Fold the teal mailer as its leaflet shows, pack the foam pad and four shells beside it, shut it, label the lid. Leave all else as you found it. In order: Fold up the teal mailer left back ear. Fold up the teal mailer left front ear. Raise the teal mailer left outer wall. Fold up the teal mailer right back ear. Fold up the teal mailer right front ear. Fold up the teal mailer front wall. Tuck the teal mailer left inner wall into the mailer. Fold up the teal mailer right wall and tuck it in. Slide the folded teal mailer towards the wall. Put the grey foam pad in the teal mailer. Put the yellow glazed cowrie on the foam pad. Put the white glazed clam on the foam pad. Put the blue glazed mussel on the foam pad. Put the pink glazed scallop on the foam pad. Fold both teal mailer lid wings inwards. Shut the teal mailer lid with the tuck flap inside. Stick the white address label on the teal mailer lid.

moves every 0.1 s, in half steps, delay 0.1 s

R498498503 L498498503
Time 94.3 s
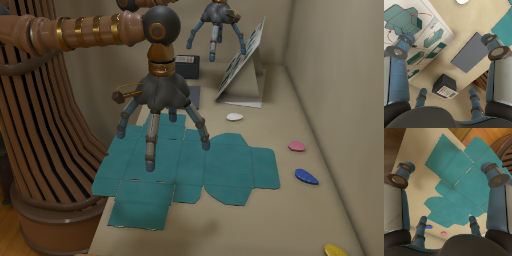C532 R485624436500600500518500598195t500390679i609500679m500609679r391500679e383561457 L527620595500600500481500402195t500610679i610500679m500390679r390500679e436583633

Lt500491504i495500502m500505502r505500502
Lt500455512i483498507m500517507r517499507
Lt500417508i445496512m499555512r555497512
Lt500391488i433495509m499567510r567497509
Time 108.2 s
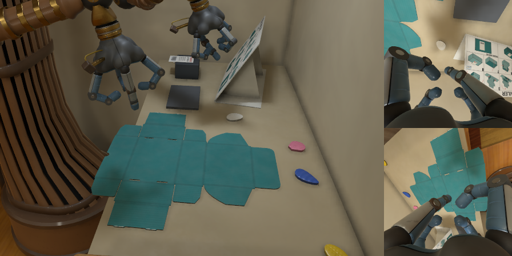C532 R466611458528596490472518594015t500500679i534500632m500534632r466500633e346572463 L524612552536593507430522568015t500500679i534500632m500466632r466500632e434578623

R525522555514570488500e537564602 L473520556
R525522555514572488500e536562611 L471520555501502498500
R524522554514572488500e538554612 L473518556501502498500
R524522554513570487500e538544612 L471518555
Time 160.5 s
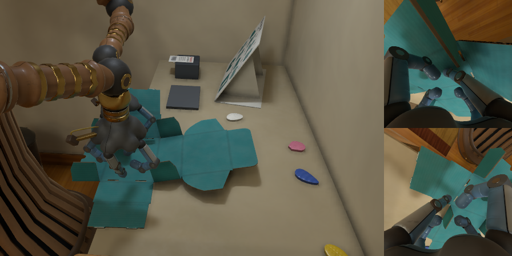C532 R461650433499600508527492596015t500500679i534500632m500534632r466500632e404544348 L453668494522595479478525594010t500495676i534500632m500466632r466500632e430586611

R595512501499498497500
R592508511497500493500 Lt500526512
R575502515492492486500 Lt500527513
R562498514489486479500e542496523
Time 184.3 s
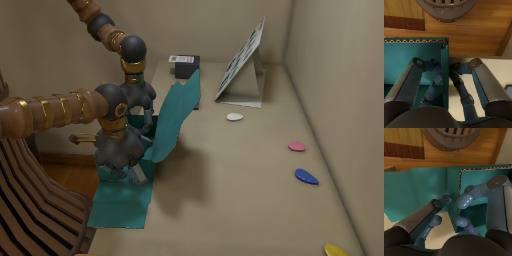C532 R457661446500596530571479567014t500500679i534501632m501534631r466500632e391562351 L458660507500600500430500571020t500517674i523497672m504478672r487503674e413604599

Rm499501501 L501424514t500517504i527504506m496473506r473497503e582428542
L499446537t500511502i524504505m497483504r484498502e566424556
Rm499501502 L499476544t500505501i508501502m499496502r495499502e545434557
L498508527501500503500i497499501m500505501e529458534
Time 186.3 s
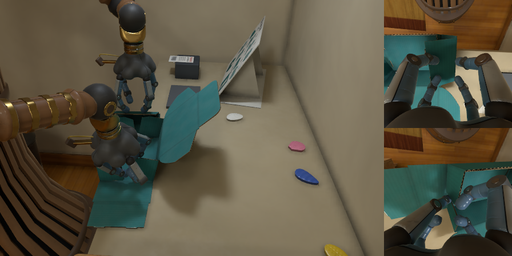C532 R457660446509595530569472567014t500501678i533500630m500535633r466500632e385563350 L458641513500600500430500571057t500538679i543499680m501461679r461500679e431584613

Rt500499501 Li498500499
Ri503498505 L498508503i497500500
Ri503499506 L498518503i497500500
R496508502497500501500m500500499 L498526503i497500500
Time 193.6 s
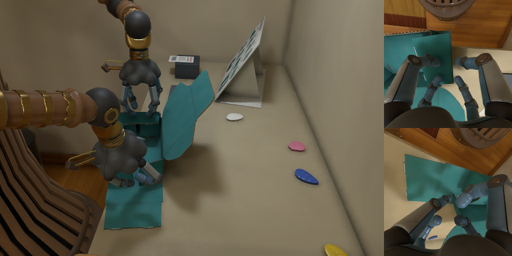C532 R464656429512595530535467588014t500500679i534499633m500534632r466500632e387547344 L462646514500600498429502570056t500539679i537497678m501464678r461500679e430585614

R571512445503500488500 Li508504503m502487505
R584516457500502484500 Li508505504
R580520469499504483500 Li509505504m501486505
R568526473498504487500 Li509506504
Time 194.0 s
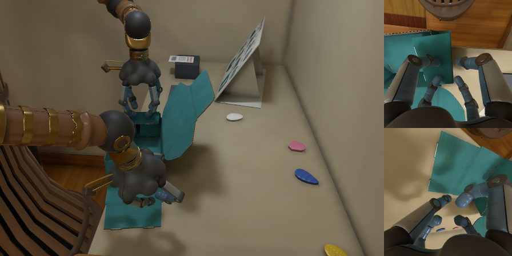C532 R481659417521592532531462587014t500500679i534499633m500534632r466500632e387546343 L462646514501600498429502570056t500539679i538498678m501464678r461500679e430585614

R543536484498502492500 Lm501485505
R518544497e514528515 Li510507504m500485505
R495534501e500518507 Lm500484505
R478512501e487508499 Li511508504
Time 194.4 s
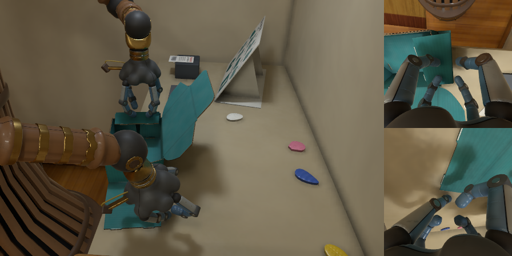C532 R489667413525591532530461587014t500500679i534499633m500534632r466500632e391552347 L462646514500600498429502570056t500539679i538498678m501464678r461500679e430585614

R469500498498506499500e471504494 Lm500483506
R463500496500510500500e461506495 Li512509504m499482506
R459500494500510500500t500498502e456508495 Li512509505m499482506
R459502494500510500500t500496502e455510496 Li512506504m499483505
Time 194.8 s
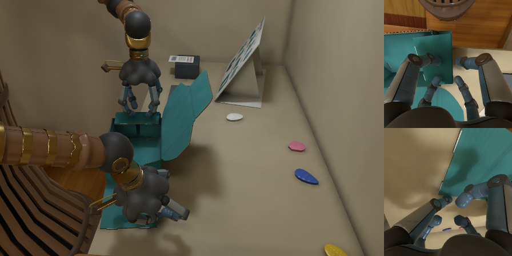C532 R482667412527591530534461586012t500503677i534499633m500534632r466500632e385553346 L462646513501600498429502570058t500539679i539502679m501461679r461500679e430585614

R467502496500510500500t500495503e463510499 Li511504504m499484505
R475500499500508500500t500496502e475504499
R482486503t500494503e484494495 Li511502504m498486504
R483468509 Li511501504m497487504
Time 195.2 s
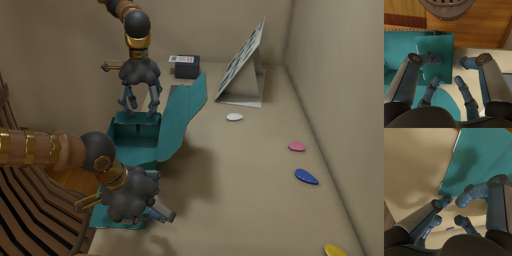C532 R476667411530591529539461583013t500502678i534499633m500534632r466500632e376554345 L461646514501600497429503571061t500539679i540504679m502459679r461500679e430585614

R470454519499500502500t500497501 Li511500504
R451454531t500501499 Li511499504m496488504
R458464554501502505500t500502499
R482474576504506509500t500502499 Li511498504m496489504
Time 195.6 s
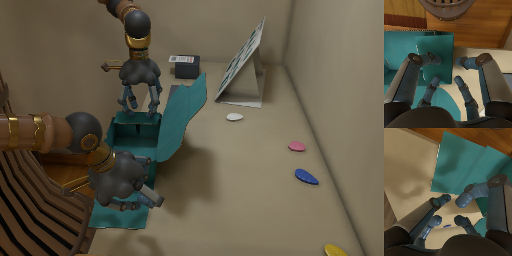C532 R468658416529591528540462583016t500498679i534499633m500534632r466500632e370551343 L461646514501600497429502571061t500539679i540503679m502459679r461500679e430585615

R499480591504506512500 Lm496490504
R504482591506506513500 Li512498504m496491504
R496488580504504512500 Li512497504m495491504
R486494562503502511500 Li512496504m495492504
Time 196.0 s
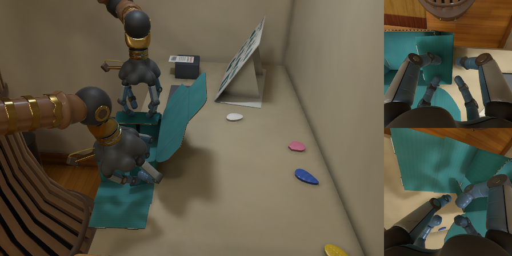C532 R467654435523593530547462580015t500500679i534499633m500534632r466500632e377557346 L461646514501600497430503571061t500539679i540503679m501459679r461500679e430585615

R481496554502506508500
R482498552503514507500 Li512495504m495493504
R489500554502522504500 Li512494504m494493504
R496500556499528497500
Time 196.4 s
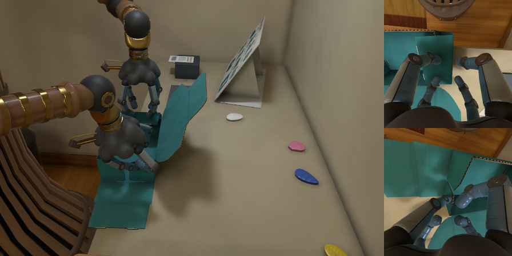C532 R464653447519593530556464575015t500500679i534499633m500534632r466500632e381564350 L461646514501600497430503571061t500539679i539503679m501459679r461500679e430585615

R505502554496528484500 Li512493503m494494503
R511502551492522472500
R506498525494512482500 Li512492503m494495503
R497496493502502504500t500501500
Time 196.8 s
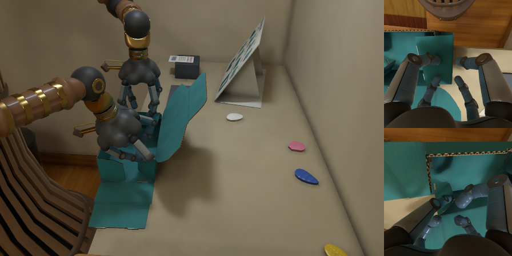C532 R465654458536591523564458565015t500499679i534500633m500534632r466500632e377578360 L461646513501600497430503571061t500539679i541501679m501459679r461500679e430585615

R492498463506494518500 Lm493496503
R491500445507488523500 Li510494503
R495500439509486524500 Li509494503m493497502
R499498439508484521500
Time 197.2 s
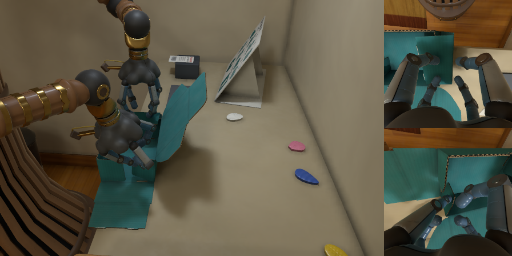C532 R463654449522593528565464567014t500500679i534500633m500534632r466500632e378572355 L461646513501600497430503571060t500539679i542500679m501459679r461500679e430585615

R503496460505488515500 Lm493497502
R502496485 Li508494503
Lm493498502
hold
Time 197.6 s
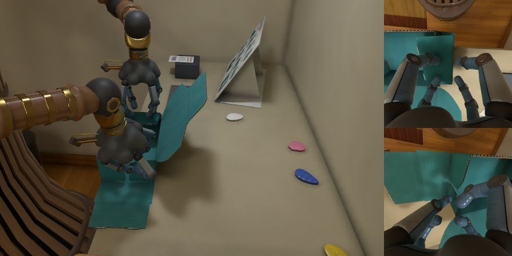C532 R463653442512594532564468570014t500500679i534500633m500534632r466500632e382562350 L461646513500600497430503571060t500539679i541500679m500459679r461500679e430585615

Lm494499502
R499500502 Li507495503
R489504503497502501500
R479510508496504502500 Li506496503m494500502
R473512510498506503500
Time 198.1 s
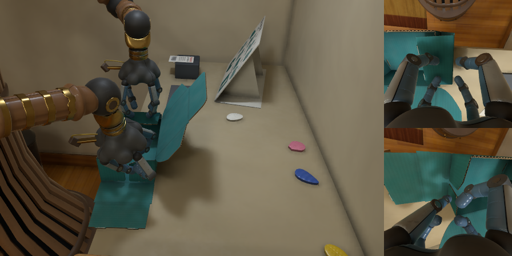C532 R463654442512594531565468570014t500500679i534500633m500534632r466500633e382562350 L461646513500600497430503571060t500539679i542499679m500460679r461500679e430585614

R474512508496506502500
R484520504497504501500 Li505497503
R493528503 Lm495500502
R503522502
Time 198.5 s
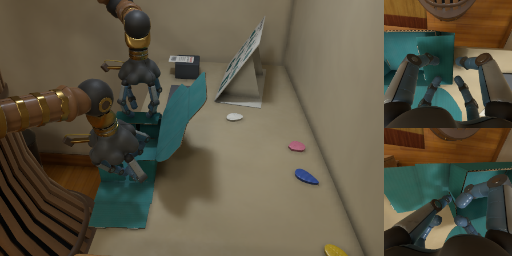C532 R458657443512595529568471568014t500500679i534500633m500534632r466500633e379565351 L461646513500600497430503571060t500539679i541499679m499460679r461500679e430585614

R506516501i500500501 Li505497503m495501501
R508516502 Li504498503
R506510501500500500500t500499500 Lm496501501
R502496501499500506500
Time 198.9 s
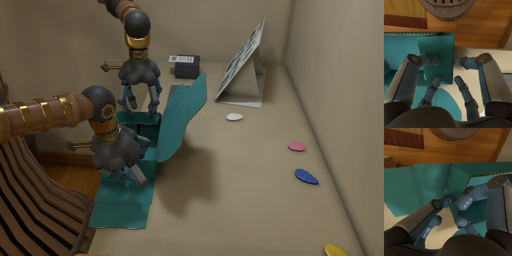C532 R459660443511595530568471567014t500500679i533501629m500534632r466500633e380566352 L461646513500600497430503571059t500539679i541499679m499460679r461500679e430585614

R498482499498500515500i501498504
R500482500499500525500i501499503
R501490503499500529500i500500501 Li504498502m497501500
R501504503499498521500i500501499
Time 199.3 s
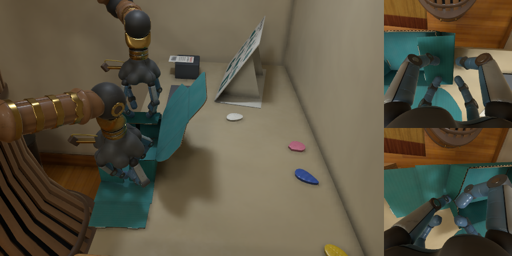C532 R459658443501596529571479567015t500499679i534499633m500534632r466500633e387564352 L461646513500600497430502571059t500539679i540499679m499460679r461500679e430585614

R499514502 Lm498502500
R496514502i500500499 Lm498502501
R493514500
R493514500
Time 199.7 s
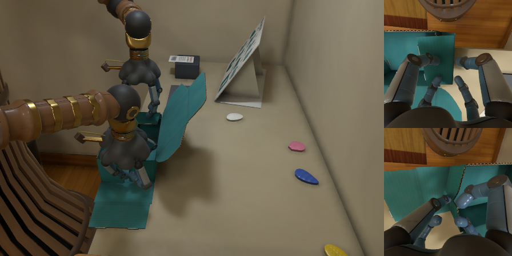C532 R459659443492595529572485568014t500500678i534500632m501534630r466500632e392564353 L461646513500600497430502571059t500539679i541500679m499460679r461500679e430585614

R493514503m499501503 Li503499502m499502501
R495514504499502497500m498502504
R497514505500502493500
R498512503498500492500t500496503m497502505 Lm499502500
